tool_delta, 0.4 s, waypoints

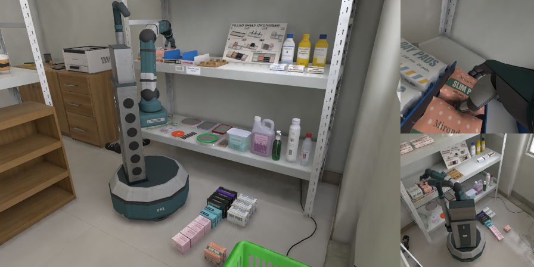R -251 247 2192, -24 96 15, 53 0 85, 62, tips 15 7 124, 21 86 125, 4 83 125. Base. Camera 1253, 0 40 92, 100 1 0

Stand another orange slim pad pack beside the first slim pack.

R499499505500500500501t500498501i500503501m500505500 B500500500
